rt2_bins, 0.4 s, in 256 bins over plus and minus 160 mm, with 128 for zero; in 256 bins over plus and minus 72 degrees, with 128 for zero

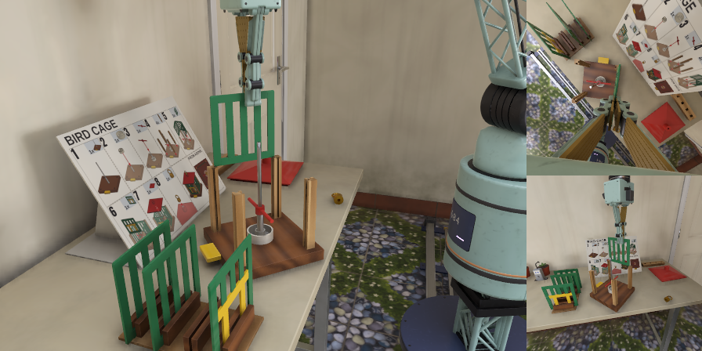R 742 185 319, 0 0 -100, 36 -93 0, 2. Base. Camera 767 1031 475, -5 -93 -37, -100 6 -1

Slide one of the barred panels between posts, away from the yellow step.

0 128 128 107 128 128 128 255 128 128 128
